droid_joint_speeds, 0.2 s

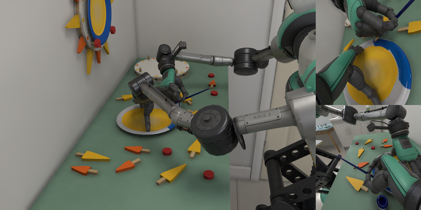R joints 52 41 -32 78 109 -103 -31, 451 -190 62, -65 24 -72, 29 95 5, 0, tips 18 38 106, 19 54 108, 7 45 62, -10 43 56, -22 42 51. L joints 76 2 -66 58 77 -62 -34, 577 -131 2, 0 -1 -100, -20 98 -1, 96, tips 15 37 105, 21 -130 107, 4 -130 108, -13 -131 105, -31 -125 83. Torso joints 191. Base. Camera 331 878 603, 18 -87 -46, -98 -19 -3

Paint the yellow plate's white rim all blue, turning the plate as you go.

[0.04, -0.02, -0.01, -0.06, -0.01, -0.05, -0.03, 1.00, 0.000, 0.000, 0.000, 0.000, 0.000, 0.000, 0.000, 0.000, 0.000, 0.000, 0.000, 0.000, 0.000, 0.000, 0.000, 0.00, 0.00, 0.00, 0.00, 0.00, 0.00, 0.00, 0.00, 0.000, 0.000, 0.000, 0.000, 0.000, 0.000, 0.000, 0.000, 0.000, 0.000, 0.000, 0.000, 0.000, 0.000, 0.000, 0.000, 0.000, 0.000, 0.00]
